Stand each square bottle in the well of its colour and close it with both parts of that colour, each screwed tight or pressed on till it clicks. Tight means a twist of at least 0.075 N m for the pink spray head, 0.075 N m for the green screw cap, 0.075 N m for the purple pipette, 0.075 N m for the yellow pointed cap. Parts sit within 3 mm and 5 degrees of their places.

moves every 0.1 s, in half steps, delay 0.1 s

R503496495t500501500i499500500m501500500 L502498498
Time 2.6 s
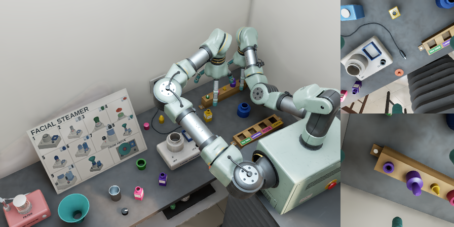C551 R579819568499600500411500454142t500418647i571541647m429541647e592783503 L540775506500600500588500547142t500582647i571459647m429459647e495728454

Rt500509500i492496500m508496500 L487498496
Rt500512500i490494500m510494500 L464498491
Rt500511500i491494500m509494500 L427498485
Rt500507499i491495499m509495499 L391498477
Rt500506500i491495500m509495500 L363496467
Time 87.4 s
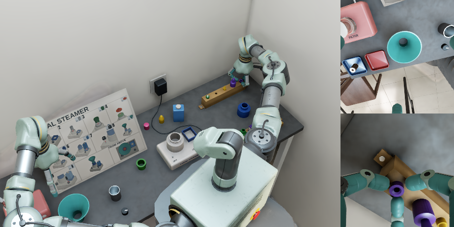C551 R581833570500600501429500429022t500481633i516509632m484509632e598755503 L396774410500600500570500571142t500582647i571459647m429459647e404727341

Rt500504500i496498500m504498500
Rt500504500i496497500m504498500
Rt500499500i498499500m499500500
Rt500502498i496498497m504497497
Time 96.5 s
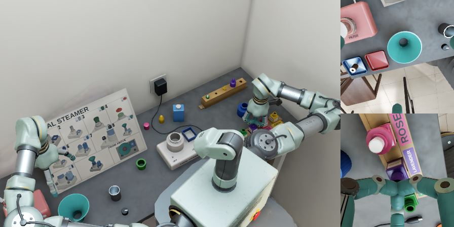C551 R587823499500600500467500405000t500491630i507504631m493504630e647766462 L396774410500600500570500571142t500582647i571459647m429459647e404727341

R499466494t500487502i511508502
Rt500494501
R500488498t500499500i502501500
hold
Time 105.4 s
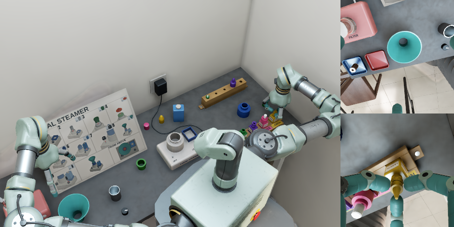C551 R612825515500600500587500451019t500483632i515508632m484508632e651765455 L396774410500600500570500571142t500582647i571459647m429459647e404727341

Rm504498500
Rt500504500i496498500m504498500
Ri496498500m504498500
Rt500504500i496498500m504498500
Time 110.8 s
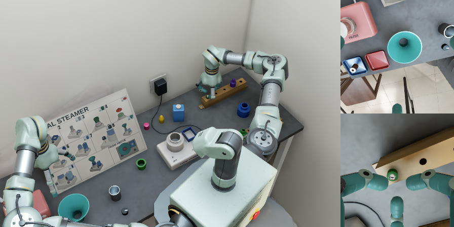C551 R539827544500600499593500462027t500479632i518510632m481510632e595749504 L395775410500600500570500571142t500582647i571459647m429459647e404727340

R498504500
R500498498
hold
hold
hold
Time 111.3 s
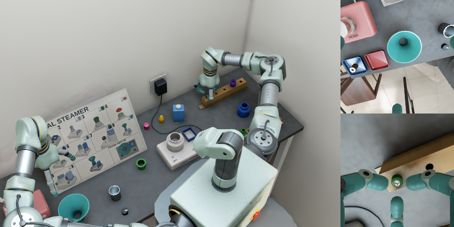C551 R539828544500600500593500462027t500479632i518510632m481510632e595750504 L396774410500600500570500572142t500582647i571459647m429459647e404727340

R502514498500498498500
R502528498t500505500i496498500m504498500
R502530498
R502518498t500505500i496498500m504498500
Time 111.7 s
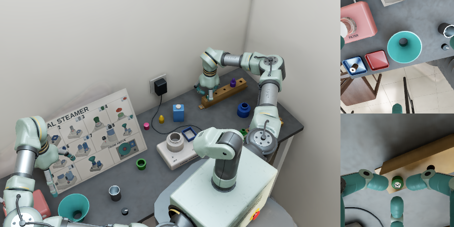C551 R539831544500600500593499463023t500481632i517510633m483510633e594751505 L396774410500600500570500571142t500582647i571459647m429459647e404727341

Rt500504500i496498500m504498500
Ri496497500m504498500
Rt500503500i496497500m504498500
Rt500500499i498499498m502499498
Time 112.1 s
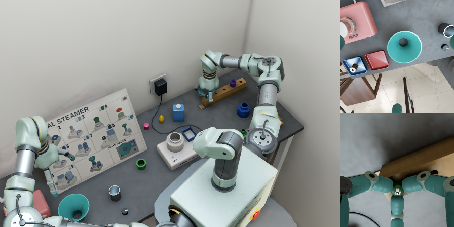C551 R539832544500600500593499463014t500485632i513507633m486508633e593751505 L396774410500600500570500571142t500582647i571459647m429459647e404727340

Rt500503497i494497495m506496495
Rt500506495i490495492m510494492
Rt500507496
hold
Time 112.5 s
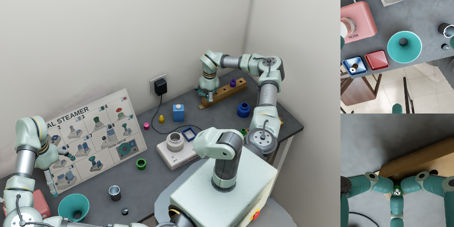C551 R539833544501600500593499463012t500486631i512507632m487507632e593751505 L395774410500600500570500571142t500582647i571459647m429459647e404727340

Rt500506497
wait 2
R501476496502500502500
R506458489502496502500
R521442466502478502500
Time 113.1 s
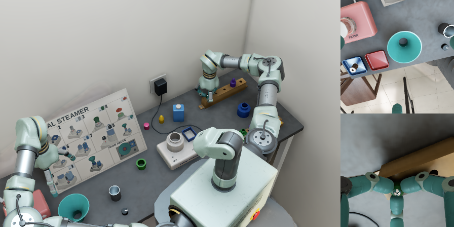C551 R539831544500600500593500463012t500486631i512507632m487507632e595751504 L395774410500600500570500571142t500582647i571459647m429459647e404727341

R539438437500456502500
R560444407500430500500
R575452385498414500500
R583462371498402500500
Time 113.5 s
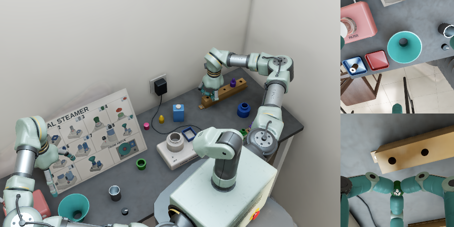C551 R545822535499600501599501487012t500486631i512507632m487507632e609748499 L395774410500600500570500571142t500582647i571459647m429459647e404727340

R588472365498398500500
R588480363500398498500
R590488362500398498500
R586498365500400498500e597548410
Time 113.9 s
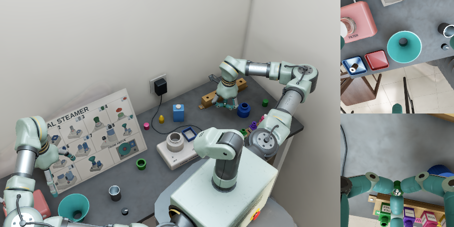C551 R559818514499600501591501542012t500486631i512507632m487507632e628753486 L396774410500600500570500572142t500582647i571459647m429459647e404727341

R583508373498404498500
R567520396498424498500
R549530423498448500500
R527524455500472500500
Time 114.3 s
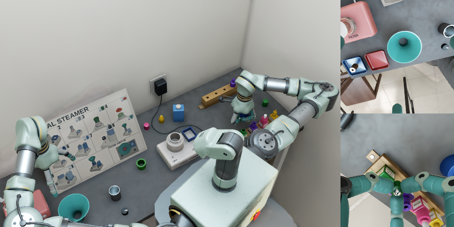C551 R572820495499600500560500580012t500486631i512507632m487507632e640759473 L396774410500600500570500572142t500582647i571459647m429459647e404727341

hold
hold
hold
hold
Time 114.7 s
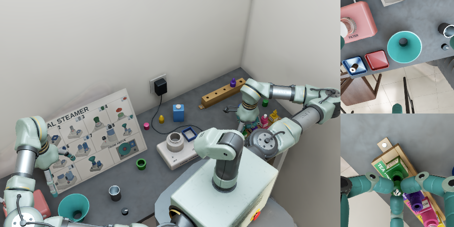C551 R574822491499600500553500585012t500486631i512507632m487507632e642760470 L395775410500600500570500572142t500582647i571459647m429459647e404727341

hold
R502504498
R502510498500500498500
R502516500
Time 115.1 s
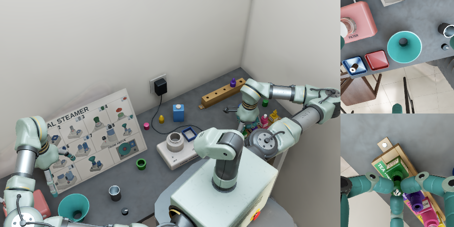C551 R574823491499600500553501585012t500486631i512507632m487507632e642760470 L396774410500600500570500571142t500582647i571459647m429459647e404727341

R502518500
R502518500
R502516498
hold
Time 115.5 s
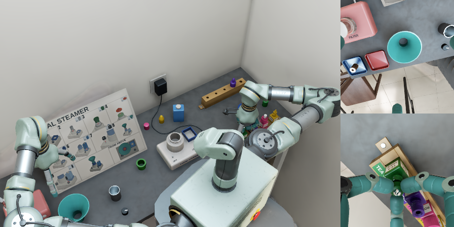C551 R574826491500600500553500585012t500486631i512507632m487507632e642759471 L395774410500600500570500571142t500582647i571459647m429459647e404727341

R499504496
R502502498
R502502498
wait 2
Rt500503498i495497497m505497497
Rt500500501i499500500m501500500
Rt500498500i501501500m499501500
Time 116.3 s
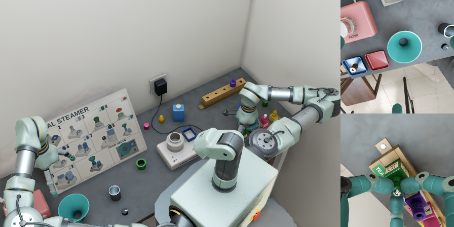C551 R574827491500600500553500585013t500486631i512507632m487507632e641759471 L395775410500600500570500571142t500582647i571459647m429459647e404727341

Rt500497500i502501500m498501500
Rt500497500i502501500m498501500
Ri502501500m498501500
hold
Ri502501500
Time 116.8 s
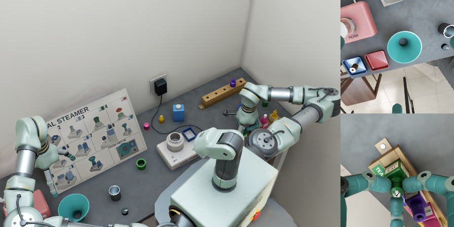C551 R574828491500600500553500585019t500482631i515508632m485508632e641759471 L396774410500600500570500571142t500582647i571459647m429459647e404727341

R500486498t500499501i501501501m499501501
R500468498i501501501e496504503
R500460498t500504501i496498501m504498501
R500468498
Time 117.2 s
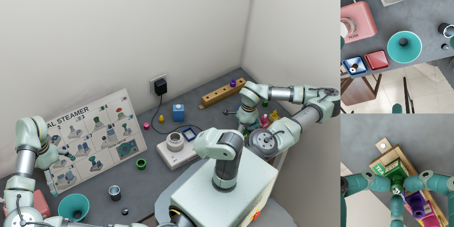C551 R574824491500600500553500585020t500482632i516509633m484509633e642760471 L396774410500600500570500571142t500582647i571459647m429459647e404727341

Rt500505500i496498500m504498500
Rt500504500i495497500m505498500
Rt500504500i495497500m505498500
Rt500504500i495497500m505497500
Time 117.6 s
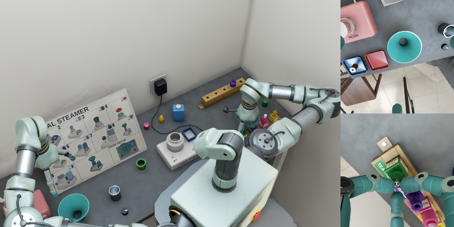C551 R574822491500600500553500585007t500489633i510506633m490506633e642760471 L396774410500600500570500571142t500582647i571459647m429459647e404727341

Rt500505500i495497500m505497500
Rt500505500i495497500m505497500
R502502498t500505500
R502510498t500503498i495497497m504497497
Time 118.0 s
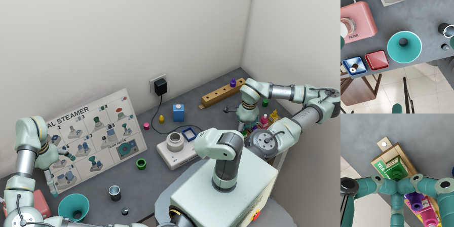C551 R574823491500600500553500585000t500493634i507504635m493504635e642760471 L396774410500600500570500571142t500582647i571459647m429459647e404727341

R502518498t500504497i494497496m505497496
R500524498t500505496i492496494m508495494
R502530498
R502534498t500505498m508495496
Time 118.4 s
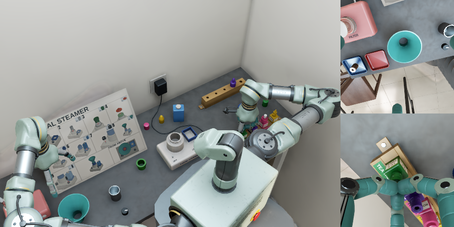C551 R574824491500600500553500585000t500494631i507504633m493504632e642760471 L395774409500600500570500571142t500582647i571459647m429459647e404727341

R504536497t500504499
R504536497
R504528497
R504518497
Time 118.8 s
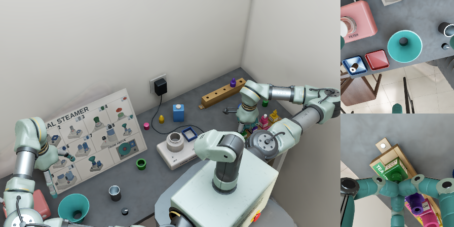C551 R574824491500600501553499585000t500494630i507505631m493505631e641760471 L395775409500600500570500571142t500582647i571459647m429459647e404728341

R504508497
R504498497
R502484498t500502500i494496498m506496498
R502466498t500496501i501500499m499500499
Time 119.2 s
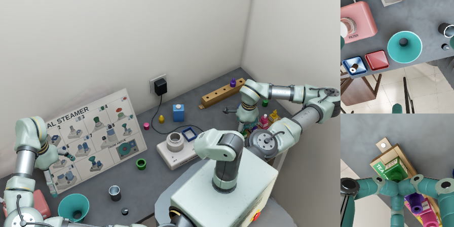C551 R574823491500600500553500585000t500494632i506504633m494504633e641759471 L395775410500600500570500571142t500582647i571459647m429459647e404728341

R501460496t500489501i508504499m492504499e500502500
R501466496t500488501i510506499m490506499
Rt500491500
Rm495503501
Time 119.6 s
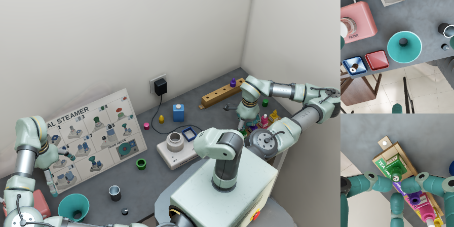C551 R574819491500600500553500585019t500482633i515509632m485509632e642760471 L396774410500600500570500571142t500582647i571459647m429459647e404727341

hold
Ri501500500
R498494498
R484484503500494500500
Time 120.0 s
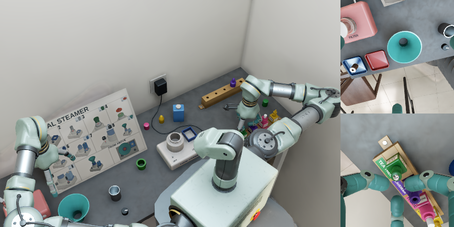C551 R574819491500600500553500585023t500480632i516510632m483510633e642760471 L395774410500600500570500571142t500582647i571459647m429459647e404727341

R463472508500486500500
R426468520500476500500
R392474531500466500500
R368486539500460500500
